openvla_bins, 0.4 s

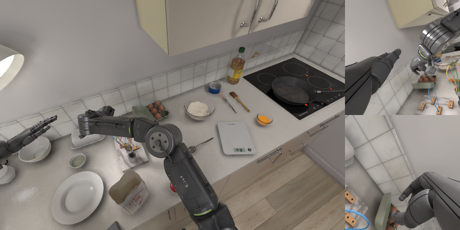R -288 20 801, 34 34 88, -40 -79 46, 13, tips 12 22 104, 13 57 105, 5 37 62, -8 34 55, -18 33 50. L -447 96 621, 56 30 77, -25 95 -19, 25, tips 46 -87 63, 23 -121 81, 3 -129 86, -15 -122 82, -33 -102 73. Base. Camera 836, -4 -66 -75

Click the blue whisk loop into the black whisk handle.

128 142 134 136 142 118 42 128 128 128 128 128 128 128 128 128 128 128 128 128 128 128 128 128 128 128 128 128 78 129 129 128 128 128 128 128 128 128 128 128 128 128 128 128 128 128 128
